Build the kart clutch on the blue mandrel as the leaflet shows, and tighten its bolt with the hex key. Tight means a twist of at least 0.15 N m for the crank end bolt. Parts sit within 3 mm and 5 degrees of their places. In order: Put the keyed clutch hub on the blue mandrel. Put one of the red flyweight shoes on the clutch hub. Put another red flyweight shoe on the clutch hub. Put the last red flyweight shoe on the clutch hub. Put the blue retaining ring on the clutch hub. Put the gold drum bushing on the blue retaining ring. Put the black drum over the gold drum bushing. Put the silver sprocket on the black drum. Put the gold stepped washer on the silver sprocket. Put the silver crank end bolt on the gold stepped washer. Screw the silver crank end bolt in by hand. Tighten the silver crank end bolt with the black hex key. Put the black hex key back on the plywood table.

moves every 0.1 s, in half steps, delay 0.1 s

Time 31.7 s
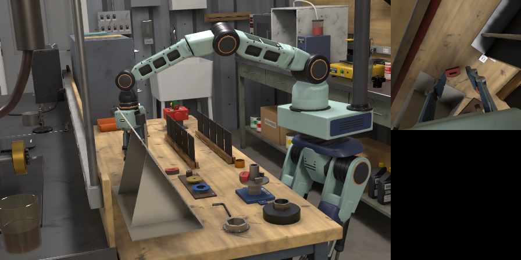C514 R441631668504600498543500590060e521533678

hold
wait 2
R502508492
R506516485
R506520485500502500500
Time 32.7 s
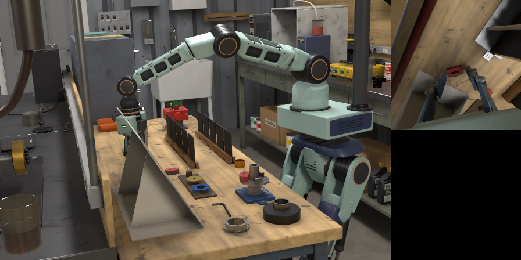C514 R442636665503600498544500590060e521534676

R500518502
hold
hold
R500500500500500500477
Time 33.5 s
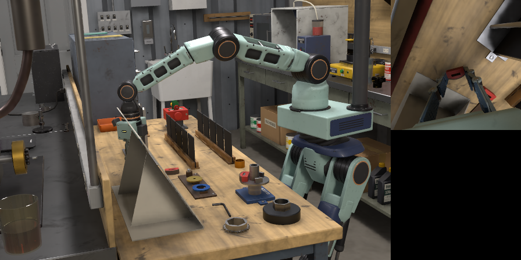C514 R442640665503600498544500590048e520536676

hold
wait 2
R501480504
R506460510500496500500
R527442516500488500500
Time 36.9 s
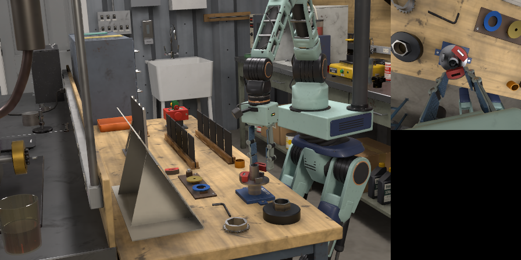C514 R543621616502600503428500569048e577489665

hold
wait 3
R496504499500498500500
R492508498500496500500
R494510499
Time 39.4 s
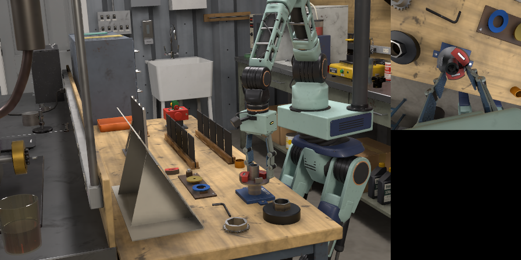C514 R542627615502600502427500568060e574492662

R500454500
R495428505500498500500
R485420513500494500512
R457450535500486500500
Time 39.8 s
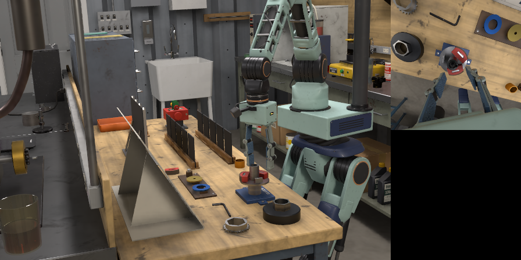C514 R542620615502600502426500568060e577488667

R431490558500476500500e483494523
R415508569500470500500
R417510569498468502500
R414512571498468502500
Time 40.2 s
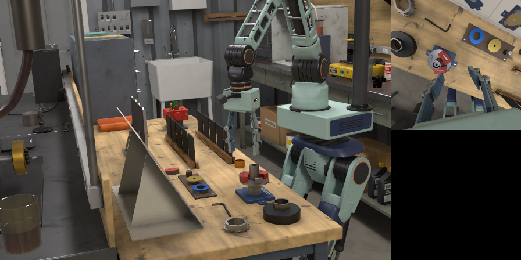C514 R528612626502600502416501554072e574485674

R414514571498470502500
R417514569498470502500
R418516570497470503500
R417516567497470503500
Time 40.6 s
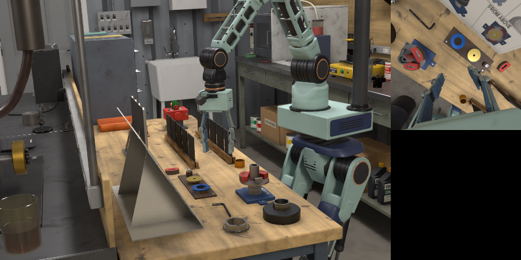C514 R509615642501600499406501533072e564487679

R417518567500470502500
R417520567500470502500
R419522566498470502500
R419522568498470502500
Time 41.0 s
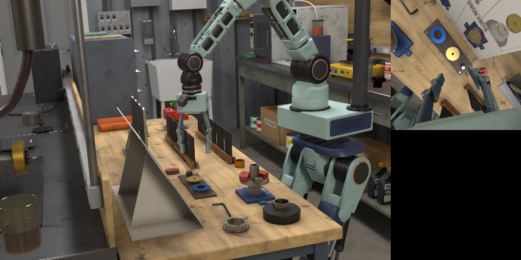C514 R491619656501600498401501510072e552492685

R419524568498470502500
R437534551498474502500
R457542535498480502500
R478538517500488502500
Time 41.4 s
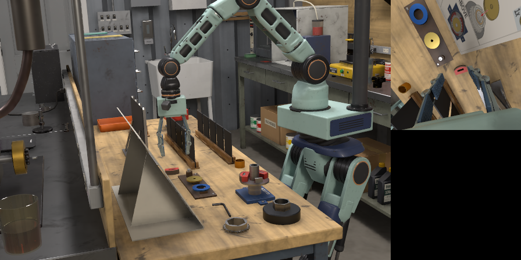C514 R474625670502600496401501488072e539500693

R492528506500494502500
R500516498
hold
hold
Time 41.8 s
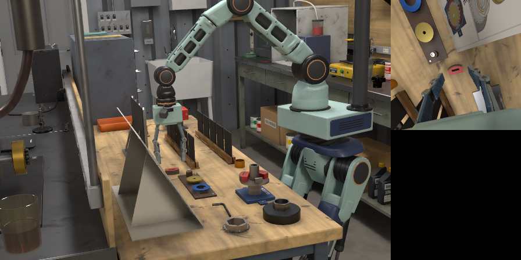C514 R471631672501600495402501482072e534504694

hold
hold
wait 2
R502512500
R502526500
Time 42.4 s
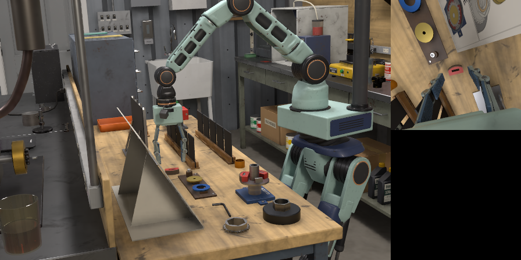C514 R471631672501600495402500482072e534504694

R502532500
R500532500
R500526500
R500518500
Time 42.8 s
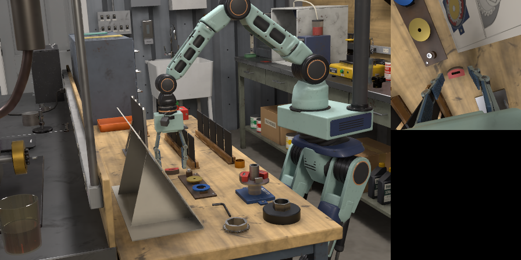C514 R472638672501600496402500482072e532507693

R500508500
hold
hold
R500500500500500500465
hold
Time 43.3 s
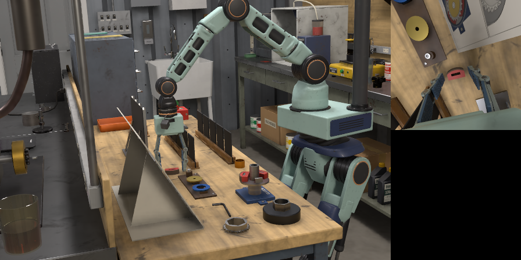C514 R472640672501600496402500482072e531508693

hold
hold
hold
hold
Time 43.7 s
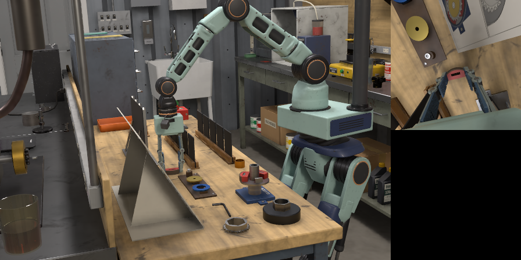C514 R472640672501600496402500482048e531508693

hold
hold
R500480500
R502458498
R510434490
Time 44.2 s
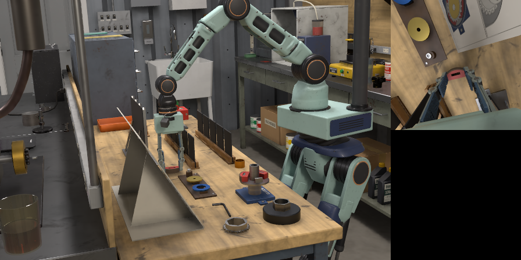C514 R472637672501600496402500482048e531507693

R524422477500498500500
R543432454
R560454436500498500500e552462471
R568470425500496498500
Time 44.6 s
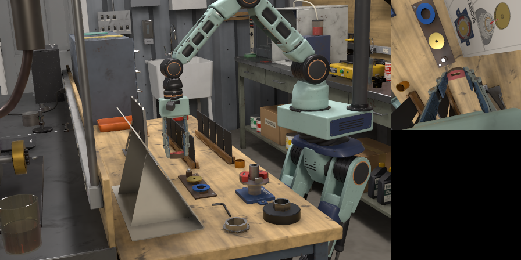C514 R477624667500600495402500481048e541498693

R570476426500496498500
R571478424
R571478424500498500500
R571480424500496500500
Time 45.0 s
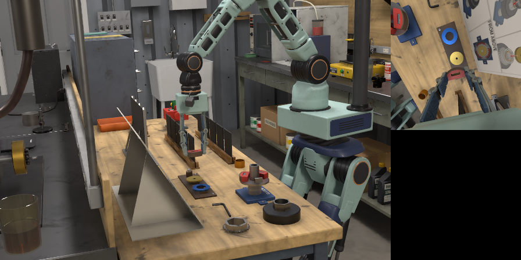C514 R492618651501600495402500479048e551492686

R571482424
R573484424498498498500
R573486424498496498500
R570486426
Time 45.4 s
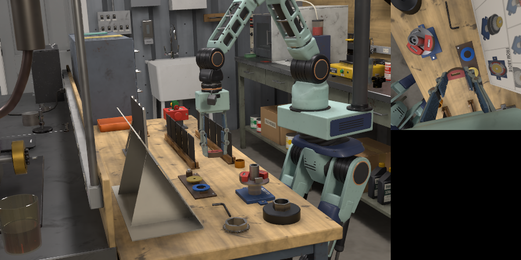C514 R511614632501600495403500477048e560488681

R571488424500498500500
R573488422500498500500
R573490422500496500500
R571494424
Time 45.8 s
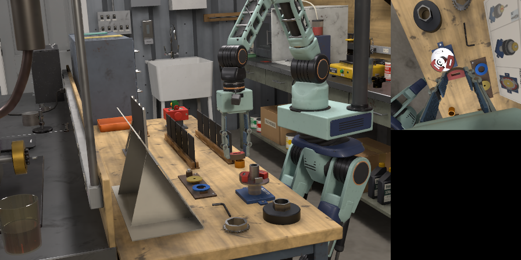C514 R527611615501600496403500475048e566487675

R565502429498498498500
R546526451
R524550477498498500500
R508548492498498500500
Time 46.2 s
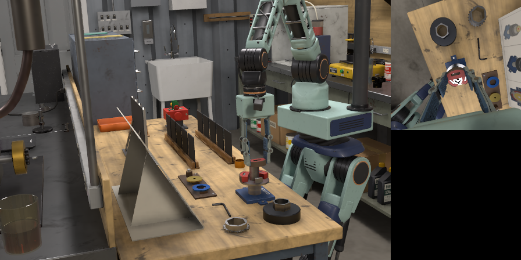C514 R539615602501600496404500473048e570490668

R502530498
R500514502
hold
hold
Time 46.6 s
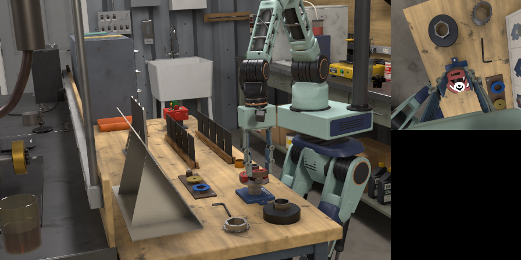C514 R539621602502600495404500472048e567493665

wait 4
R500502502500498500500
R499506506500496500500
R499508506
R499508504
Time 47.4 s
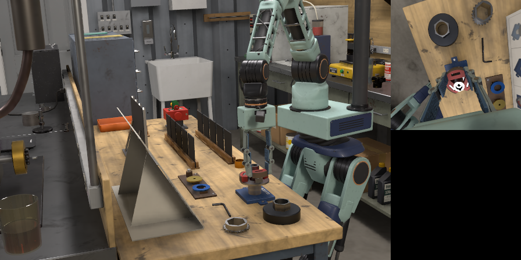C514 R539621602502600495404500471048e567493665

R500510500
R498510500
hold
R500500500
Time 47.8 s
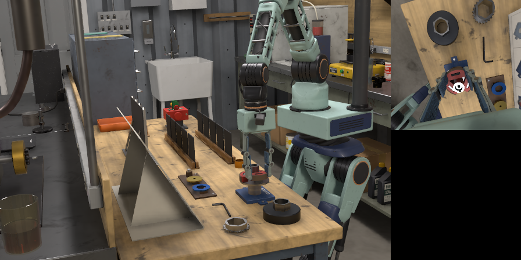C514 R539624603502600495404500471048e566494664

hold
hold
R500506500
R500512500
R500512500
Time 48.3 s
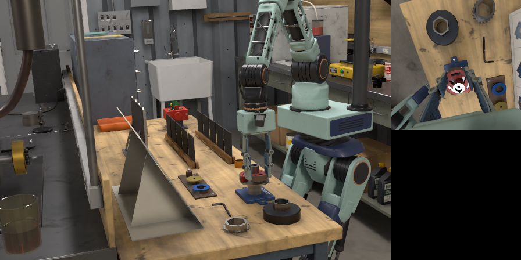C514 R539625603502600495404500471048e566494664

R500510500500500500512
R500506500
hold
hold
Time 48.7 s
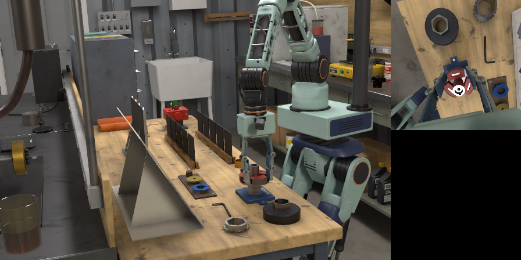C514 R539626603502600495404500471060e565495663

hold
hold
R500480500
R500458500e519480515
R498432502
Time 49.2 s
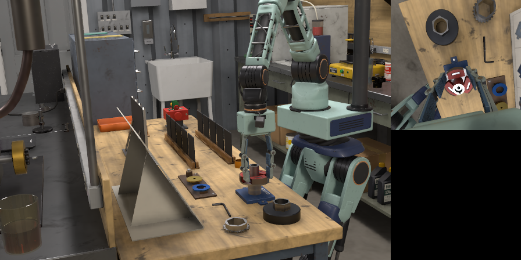C514 R539623603502600495404500471060e566494663

R488422506502506500516
R454448522502528500500
R420486537502548498500
R406510544504556499500
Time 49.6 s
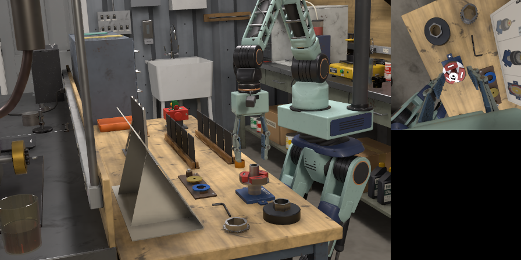C514 R532611606500600496401500485072e570489669

R403516546504558501500
R406516542502558500500
R408520545502556500500
R413530542502554498500
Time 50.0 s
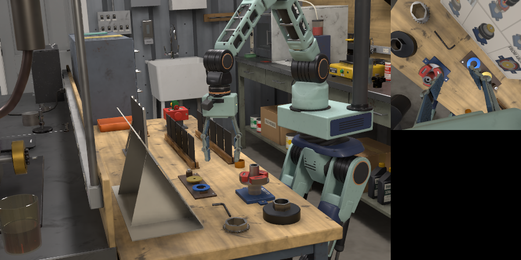C514 R511614615500600498404501529076e563493668

R420542537502552500500
R448556523502542500500
R479562510502526500500
R498550502502514502500
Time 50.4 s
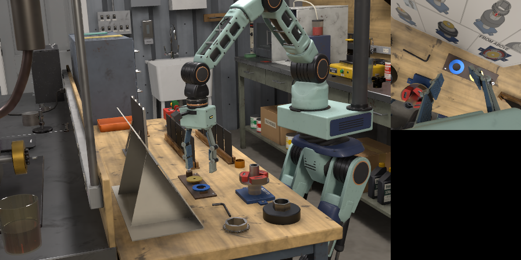C514 R497624622501600500420501560076e553500665

R502534500500508502500
R502516500
hold
hold
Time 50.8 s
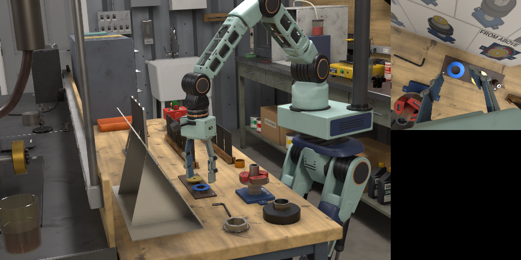C514 R497631622500600500423500564076e551504662

hold
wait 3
R500516500
R500530500
R498532498
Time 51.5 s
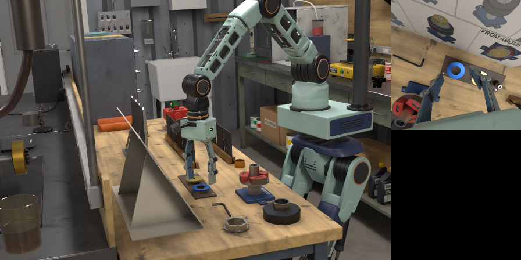C514 R497633622500600500423500564076e551505662

R500524498
R500512500
hold
hold
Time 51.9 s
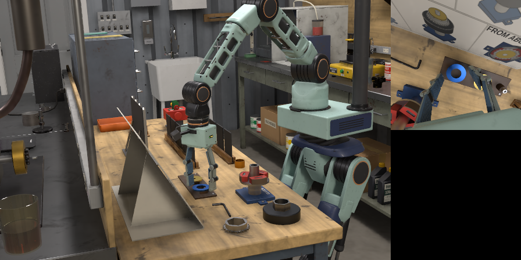C514 R497637622500600500423500564076e549508660

R500500500500500500469
hold
hold
hold
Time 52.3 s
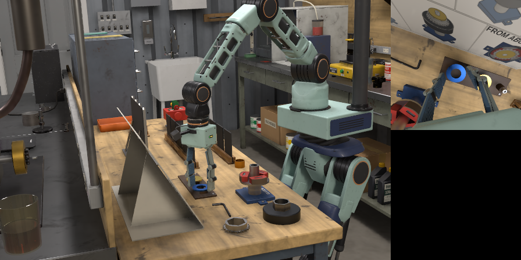C514 R497637622500600500423500564058e549508660

hold
hold
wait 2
R500480500
R502458500
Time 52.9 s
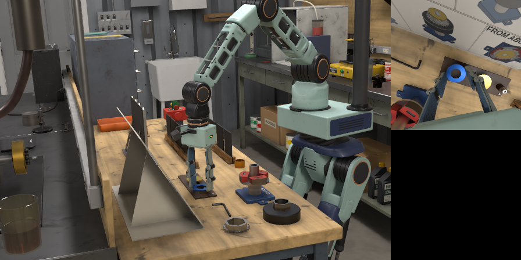C514 R497637622500600500423500564054e549508660

R506432499500498500500
R515420495
R542424487502496500500
R570440479502494498500
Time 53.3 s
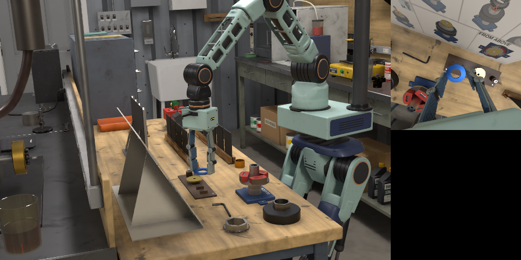C514 R499621621500600499422500563054e554500664

R586460472502492498500
R593474472500492498500
R595484470500492500500
R595486470500492500500
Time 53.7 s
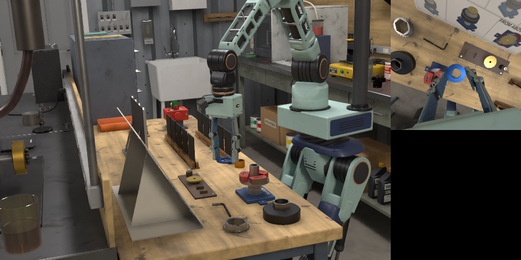C514 R516614616500600500419500559054e566492667

R586490472500492498500
R569496477500494498500
R540508489
R515516495500498498500
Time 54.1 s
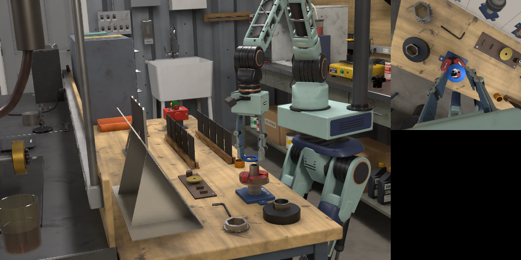C514 R536612610500600500416500554054e575488667

R502514498
hold
hold
hold
hold
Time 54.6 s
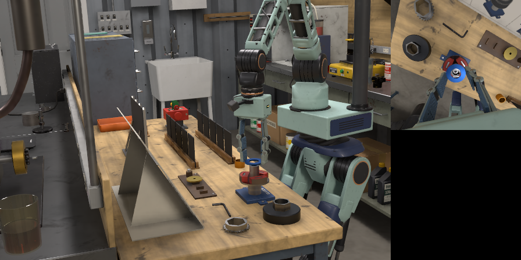C514 R537614610500600500415500553054e575489666

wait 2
R500504500498500502500
R502508500
R502510498500500502500
R500510498500500502500
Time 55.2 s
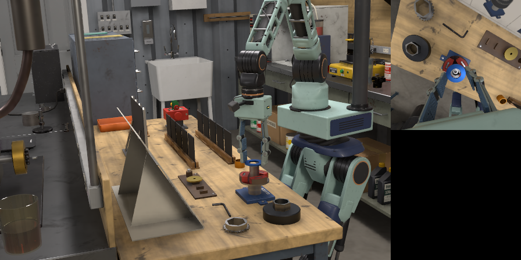C514 R537615610500600499415500553054e575489666

R500510500
R500510500
R500506500
hold
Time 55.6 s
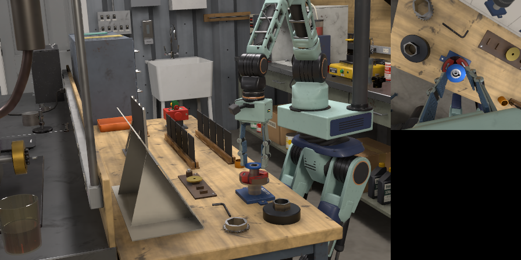C514 R537617610499600499416500553054e575489665

hold
R500512500e504506491
R500524500
R500528500
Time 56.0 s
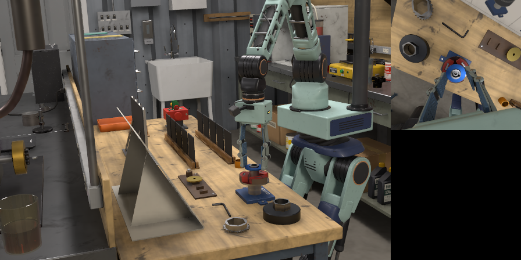C514 R537618610499600499415500553054e575490664

R500522500500500500514
R500514500
R500504500
hold
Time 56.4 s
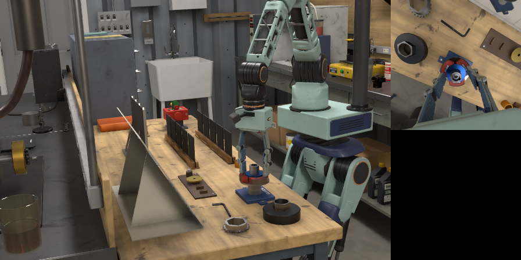C514 R537623610499600499415500553068e574492662

hold
hold
R500482500
R500462502500502500494
R499444512500508500500
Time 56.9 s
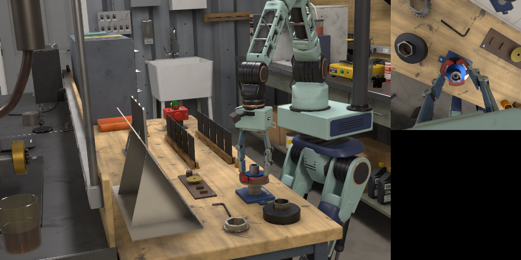C514 R537622610499600499415500553068e574491663

R499442531500516498500
R496466561500534498500
R492496588500550500500
R492508599500556500500
